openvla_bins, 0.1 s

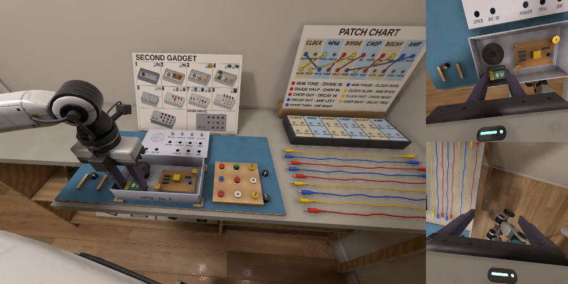R 437 129 159, 0 71 70, 3 70 -71, 128. L -225 120 457, 0 71 70, 100 5 -5, 47. Base. Camera 458, 0 -71 -70

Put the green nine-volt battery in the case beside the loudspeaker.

128 128 128 128 128 128 255 128 130 130 128 128 128 75 128 128 128
